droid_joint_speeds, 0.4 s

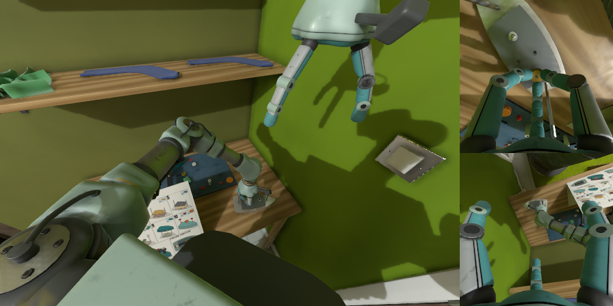R joints 160 -2 -133 82 -44 99 108, 382 24 619, 0 0 -100, 0 100 0, 142, tips 0 -82 147, 71 41 147, -71 41 147. L joints 80 21 -122 86 98 -63 120, 488 124 47, 0 0 -100, -85 -53 0, 15, tips 0 16 146, 13 -8 147, -14 -6 146. Torso joints 460. Base. Camera 100 36 745, 65 30 -70, 42 -91 0

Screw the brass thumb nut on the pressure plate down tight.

[0.00, 0.00, 0.00, 0.00, 0.00, 0.00, 0.00, 0.00, 0.000, 0.000, 0.000, 0.000, 0.000, 0.000, 0.000, 0.000, 0.000, -0.09, 0.04, 0.16, -0.01, -0.02, -0.15, -2.18, 0.89, 0.000, -0.003, 0.003, 0.002, 0.000, -0.003, 0.003, -0.014, 0.000, 0.000, 0.000, 0.000, 0.000]
